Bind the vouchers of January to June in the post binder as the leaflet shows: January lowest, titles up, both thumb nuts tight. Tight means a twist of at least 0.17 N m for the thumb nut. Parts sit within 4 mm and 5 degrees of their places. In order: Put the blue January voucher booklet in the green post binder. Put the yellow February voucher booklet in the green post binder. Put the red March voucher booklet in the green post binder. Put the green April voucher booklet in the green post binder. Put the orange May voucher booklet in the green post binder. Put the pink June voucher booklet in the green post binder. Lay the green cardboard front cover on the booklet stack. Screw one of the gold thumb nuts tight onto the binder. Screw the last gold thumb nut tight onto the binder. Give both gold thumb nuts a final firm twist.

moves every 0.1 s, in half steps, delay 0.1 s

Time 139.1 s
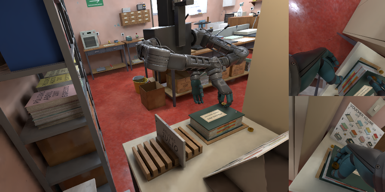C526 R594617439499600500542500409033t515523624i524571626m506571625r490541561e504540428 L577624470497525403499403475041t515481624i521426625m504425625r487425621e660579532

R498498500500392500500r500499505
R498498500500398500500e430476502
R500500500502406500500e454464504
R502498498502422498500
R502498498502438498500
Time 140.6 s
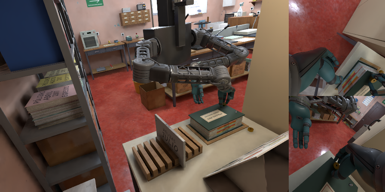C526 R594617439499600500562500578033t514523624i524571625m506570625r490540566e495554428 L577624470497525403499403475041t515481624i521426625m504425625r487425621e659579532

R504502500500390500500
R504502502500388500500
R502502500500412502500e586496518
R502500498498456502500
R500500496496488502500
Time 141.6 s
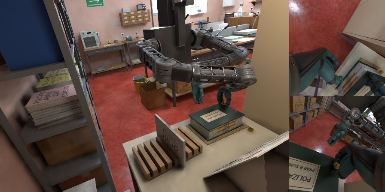C526 R595617439500600500488500599019t515530625i524563625m506563626r490540566e517556431 L577624470497525403499403475041t515481624i521426625m504425625r487425621e659580532

R500500498500508500500t500503499i500501500m500499499
R500500498500512500500t501510497i499499499m500496497r500501498
R498502498500524500500t502517493i498495497m499492495r500500497
R498502500498560500500i499493497e444498486
R498500500498598500500t502518494i499491497m499488495r500500497
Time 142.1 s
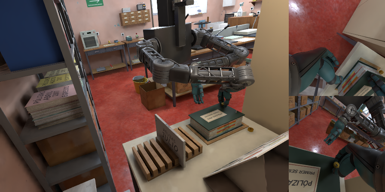C526 R595617438499600499511501599017t515532623i523563624m506564625r490540563e510556429 L577624470497525403499403475041t515481624i521426625m504425625r487425621e660580532

R498498500500616498500t501517495i499491498m500489497r500500497e390490486
R498498500500616498500m500489496
R498498500500600498500r500500497e422462496
R498500500500584498500
R498500500500574498500
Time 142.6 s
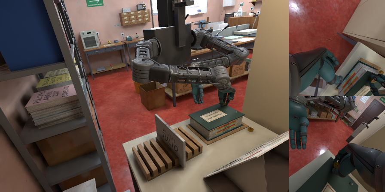C526 R594617439499600500590501544016t515532624i524562625m506563625r490540559e488549427 L577624470497525403499403475041t515481624i521426625m504425625r487425621e660580532

R498500500500570498500r500501498
R498500500500566498500e488458500
R498500500500562500500
R498500500500562502500t503517494r500501499e504478500
R498500500498566502500
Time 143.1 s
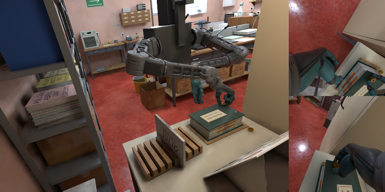C526 R594617439499600501600501493016t514532624i524562625m506564625r490542557e485542428 L577625470497525403499403475041t515481624i521426625m504425625r487425621e659579532

R498500500498574500500
R500500500498580498500r500501499
R500500500500590500500e550522498
R500500500500608500500
R500500500498620500500e598520502
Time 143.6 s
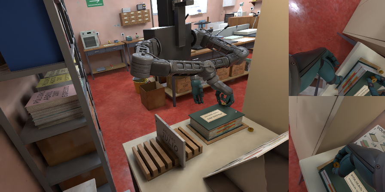C526 R594617439500600501566501425016t515532624i524563625m506563625r490543556e494547427 L577624470497525403499403475041t515481624i521426625m504425625r487425621e660580532

R500498500498624502500
R500498500498624502500e610532518
R500500500500622502500e612506526
R500500500500596502500e586476522
R500498500498550502500
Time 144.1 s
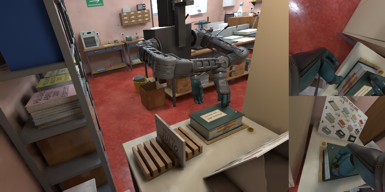C526 R595617439500600500464500407016t515532624i524562625m506563625r490543556e520549431 L577624470497525403499403475041t515481624i521426625m504425625r487425621e659580532

hold
hold
hold
R498498500500496500500t500509498i499496499m500495499e496488498
R498500500500484500500t501500500i500501500m500499500e498470498
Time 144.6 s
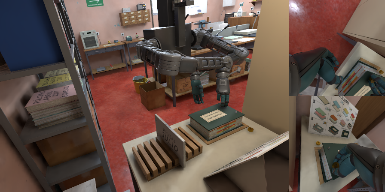C526 R595617439500600500463500407016t516531624i524562625m506563625r490543556e522548432 L577624470497525403499403475041t515481624i521426625m504425625r487425621e660580532

R498500498500450502500t500498500i500502500m500502500e472454490
R498498498502412502500t500496500i500504500m500504500
R496498500502394500500t499494500i500506500m500507500r500499502
R496498500500390500500t499494500r500498506
R500498500500388500500t499496500i500504500r500498508
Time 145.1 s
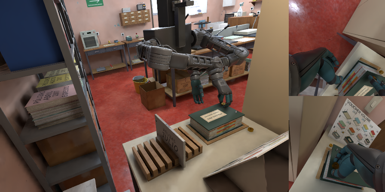C526 R594617439499600500534500406029t516525624i524569625m506570626r490542558e506540428 L577624470496525403499403475041t515481624i521426625m504425625r487425621e660580532

R500498500500390500500r500498506e406482494
R500498498500396498500r500499504
R500498500502402498500r500500503e438476502
R500500498502416500500
R500498498502432500500
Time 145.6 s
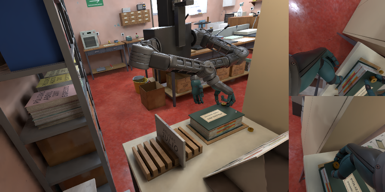C526 R594617439499600500595501468033t515523624i524570625m506571626r490540566e489534428 L577624470497525403499403475041t515481624i521426625m504425625r487425621e659579532

R500500498502442500500
R500498498502446498500
R502500498500446498500
R502500498500446500500e496542496
R502500500500444500500e490572494
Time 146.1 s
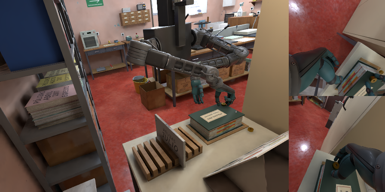C526 R595616439499600499598501518033t515523624i524570625m506571626r490541566e488534428 L577624470497525403499403475041t515481624i521426625m504425625r487425621e659580532

R500500500502444500500e494582494
R500500500500434500500e510588500
R500502498500416500500e534584502
R502502498500402500500
R502502500500394500500
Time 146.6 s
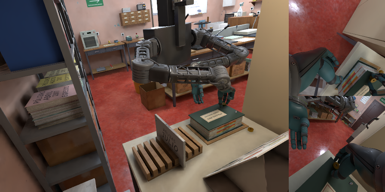C526 R594617439500600500558500581033t515523624i524571625m506571626r490541566e494555428 L577624470497525403499403475041t515481624i521426625m504425625r487425621e660580532

R502500500500390500500
R502504500500390500500e610502514
R504502500500406502500
R502500500498446502500
hold
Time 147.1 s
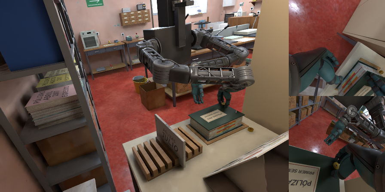C526 R595617439500600501489499599033t515523624i524571625m506571626r490541566e516557431 L577624470497525403499403475041t515481624i521426625m504425625r487425621e660580532

hold
R500500498
Rt500509500i500491500m501490500
Rt500512500i500488500m501488500
R498500500500504500500t500511500m500492500
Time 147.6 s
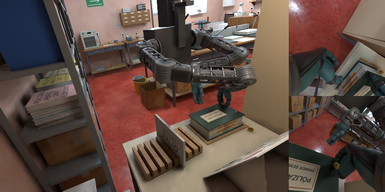C526 R595617439500600500489500599020t515529624i524564626m507564626r490541566e516556431 L577624470497525403499403475041t515481624i521426625m504425625r487425621e660580532

R498500500500506500500t500503499i499499499m500499498
R498502498500508500500t501510496i498497498m499496497r500500497
R500502498500514500500t503517494i498494497m499492496
R500500500500534500500t503517494i499492497r500500497
R498500500498572500500t503517494i499490497m500490496r500500497e430496486
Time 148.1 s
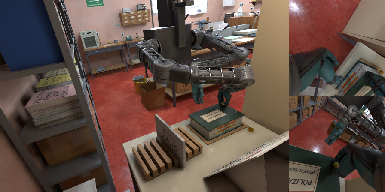C526 R595617439499600500503500600016t515532624i524563625m506562625r490541563e513557430 L577624470497525403499403475041t515481624i521426625m504425625r487425621e660580532

R498500500498604500500
R496498500500616498500r500500497e392484488
R496498502500612498500r500500497
R498498502500596498500e426464498
R498498502502580498500r500501497
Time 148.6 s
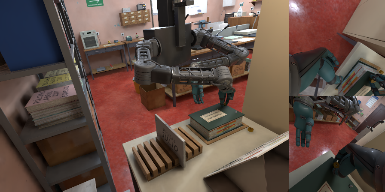C526 R594617439499600499582501557016t514532623i524563625m506562625r490541559e489552428 L577624470497525403499403475041t515481624i521426625m504425625r487425621e660580532

R498498500500572498500e466458500
R498498502500570498500
R498498502500566500500t503517495r500501499e488462500
R498500502500562500500
R498500502498562500500
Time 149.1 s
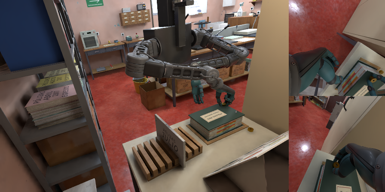C526 R594617439500600500600500499016t514532624i524563625m506562625r490542556e484543428 L577624470497525403499403475041t515481624i521426625m504425625r487425621e660580532

R498500502498570500500e510506498
R500498502500578500500
R500498502500584500500
R500500502498596500500e562522498
R500498502498612500500
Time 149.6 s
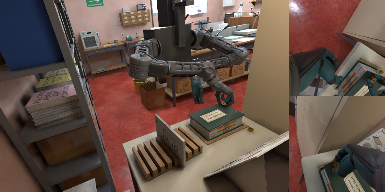C526 R594617439500600501575501433016t515532624i524564625m506563625r490542556e491548427 L577624470497525403499403475041t515481624i521426625m504425625r487425621e660580532

R502498500498620500500e606522506
R502498500498624502500
R502498500498624502500e614524522
R500498500498618502500e608492526
R500498500498578502500e570476518
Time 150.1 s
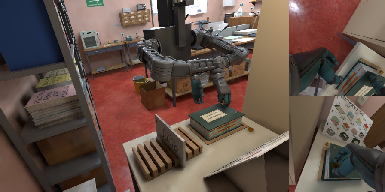C526 R595617439501600501476501403016t515532624i524563625m506562625r490542556e518552431 L577624470497525403499403475041t515481624i521426625m504425625r487425621e659580532

R500498500498532502500
hold
Ri498489497m500492497r500501499
Rt501514496i498491498m500494498r500501500
R500498500500496502500t501505498i499497499m500497499e502488500
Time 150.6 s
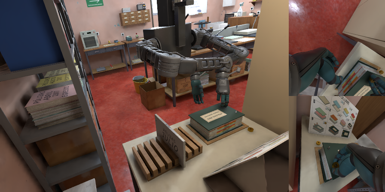C526 R595617439500600500463500407016t515532624i524563625m506562625r490543556e521550432 L577624470497525403499403475041t515481624i521426625m504425625r487425621e660580532

R500498500500488500500t500499500i500501500m500501500r500499501e498476498
R500498498500454500500t500497500i500503500m500503500r500499500e476456490
R498498498500416500500t500495500i500505500m500505500
R498498500500396500500t500493500i500507500m500507500r500499504
R498498500500390500500i500504500r500499505
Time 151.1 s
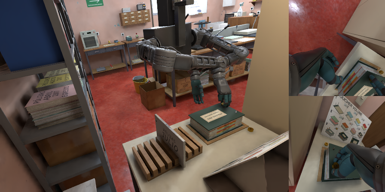C526 R595617439500600500513500401027t515526624i524569626m506568625r490542557e512542429 L577624470497525403499403475041t515481624i521426625m504425625r487425621e660579532

R498498500500388500500r500499505
R498498500502390500500i499500500r500499505e404480494
R498500500502396500500r500499505
R500498498502402500500
R500500498502414500500e462476504
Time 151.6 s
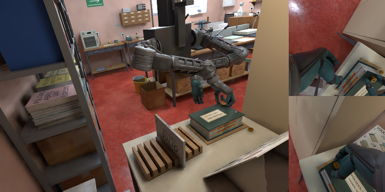C526 R594617439499600500589501454033t515523624i523571626m506571625r490540565e490537427 L577624470497525403499403475041t515481624i521426625m504425625r487425621e660580532

R500498498500430498500
R500500498500442498500
R500500498502446500500
R500500498502446500500
R502500498500446500500e496532496
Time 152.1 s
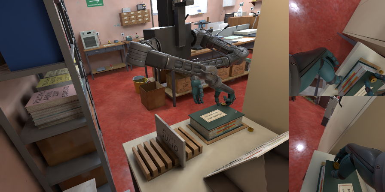C526 R594617439499600500600501508033t515523624i523571626m506571625r490540566e488533428 L577624470497525403499403475041t515481624i521426625m504425625r487425621e660580532

R502500498500444500500e494564494
R500500500500444500500e498576496 Le498502498
R500502500500434500500e510584500
R500502500500416500500
R502500498502402500500
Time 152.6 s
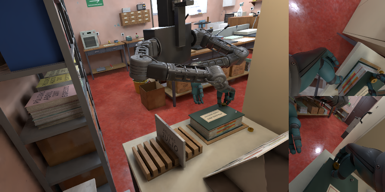C526 R594617439499600500578501562033t515523624i523571626m506571625r490540566e490551427 L577624470497525403499403475041t515481624i521426625m504425625r487425621e659580532

R502502498500394500500
R502502500500390500500
R502502500500390500500e610504514
R502502500500406502500
R502500498498446502500
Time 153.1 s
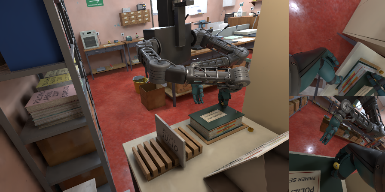C526 R595617439500600501497499600033t515523624i523571626m506571625r490540566e514556430 L577624470497525403499403475041t515481624i521426625m504425625r487425621e660580532

hold
hold
hold
Rt500509500i500490500m500490500
R500502500498502500500t500511500i500488500m500488500
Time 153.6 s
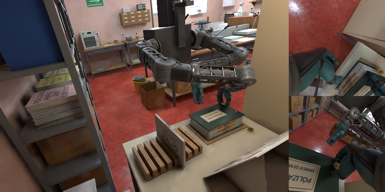C526 R595617439500600500489500599030t516524624i523569626m506569626r490540566e516555431 L577624470497525403499403475041t515481624i521426625m504425625r487425621e660580532

R500502500498506500500t499511501i500491500m500489500
R498500498500508500500t500499500i500498499m500499499
R498502498500512500500t500506497i499496498m500497497
R500502498500524500500t502514495i499492497m499493496r500500497
R498500498500560500500t502520493i498490497m499490496e444496488
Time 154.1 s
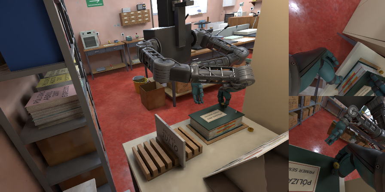C526 R595617439500600500500500600018t515530624i524562625m506563625r490540565e513556430 L577624470497525403499403475041t515481624i521426625m504425625r487425621e660580532

R498500498500598500500t502515496i499492498m499491497r500500497
R498500498498616500500t502517495i498491498r500500497e394486486
R498500500498616498500i499491497m500490496
R498500500500600498500t503517494i498491497r500500497e426456496
R500500500500580498500r500501497e456426498 Le500496500
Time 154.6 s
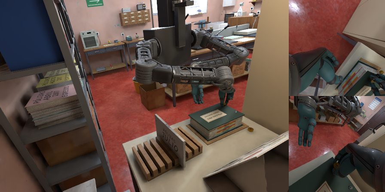C526 R594617439499600500584501555016t514531624i524561625m506563625r490540560e491550427 L577624470497525403499403475041t515481624i521426625m504425625r487425621e660580532

R498500498500570498500e482408502
R498500498500566498500 Le498502500
R496500498500560500500r500501498e502434506
R498500500500554502500
R496500500500552502500
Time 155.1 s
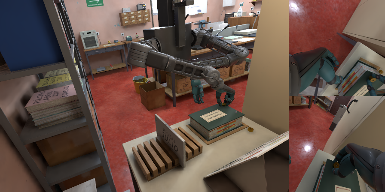C526 R595617439500600500600500508016t515531624i524561625m506563625r490542557e489531428 L577624470497525403499403475041t515481624i521426625m504425625r487425621e660580532

R496500500498552500500r500501499
R498502500498558500500
R498500500500570500500e510522496
R498500500500578500500
R498500500498590502500e546522496
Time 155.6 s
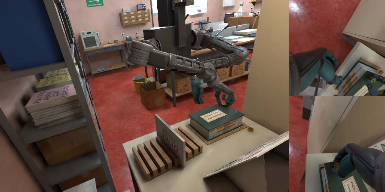C526 R595617439500600501588500453016t515532623i524562625m506563625r490543556e491534428 L577624470497525403499403475041t515481624i521426625m504425625r487425621e660580532

R498500500498606502500
R500500500498618502500e596522504
R498500500500624500500e606522512
R498500500498624502500
R498500500500622502500e598538524
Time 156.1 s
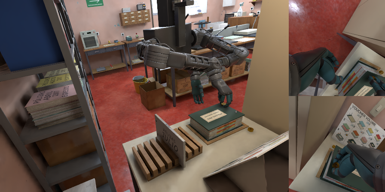C526 R595617439501600500505500400016t516531624i524562625m506563625r490543556e514540430 L577624470497525403499403475041t515481624i521426625m504425625r487425621e660580532

R498498500500596502500
R498498502500548502500
Rt501514496i499492497m499491496
R498498502500500500500t501515495i498491497
Rt501517495i498490497m500490496
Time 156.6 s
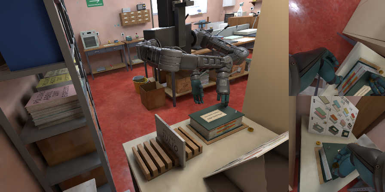C526 R595617439500600500462500408016t517531624i524562625m506562625r490543556e523545432 L577624470497525403499403475041t515481624i521426625m504425625r487425621e660580532

hold
R498500500500496500500t500509497i499495498m500495498
R498500500500492500500t500500499i501500500m499500500
R498500500500466500500t500498500i500502500m499502500
R498498500500422500500t500496500i500504500m499504500e448470484
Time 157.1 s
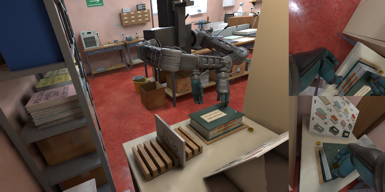C526 R595617439500600500471500404019t517529624i524563626m506563625r490543556e521544432 L577624470497525403499403475041t515481624i521426625m504425625r487425621e660580532

R498498500500388500500t499494501i500508500m500508500r500499502
R498498500500376500500t498493501i500508500m500506500r500499505e398464480
R498500500502374500500t498497500i500505500m501504500r500499505
R500498502502374500500i500501500r500499505e398476494
R500496500500386500500r500499505
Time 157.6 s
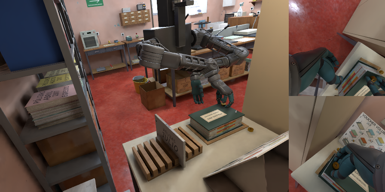C526 R594617439499600500576501435033t515523624i524571626m506571625r490541562e497536428 L577624470497525403499403475041t515481624i521426625m504425625r487425621e660580532

R500498500500406498500r500499505e448472504
R500500500502420498500r500499503e472464506
R500498500502428500500
R500498498502436500500
R500498498500446498500
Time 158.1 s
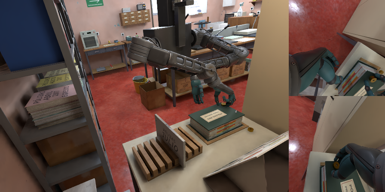C526 R594617439498600500600502492032t515523624i524571626m506571625r490540566e491527429 L577624470497525403499403475041t515481624i521426625m504425625r487425621e660580532

R502498498500450498500e494514498
R502500500500452500500e484558490
R502500500502448500500e482582490
R500500500502436500500e490598492
R500500500500426500500e504608498
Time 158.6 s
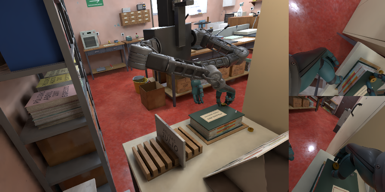C526 R594617439499600500592501539032t515523624i524571626m506571625r490540566e489542427 L577625470497525403499403475041t515481624i521426625m504425625r487425621e660580532

R500500498500418498500e528594502
R502506498500404500500
R502502498500390500500
R502500500500382500500
R502502500500384500500e610504518
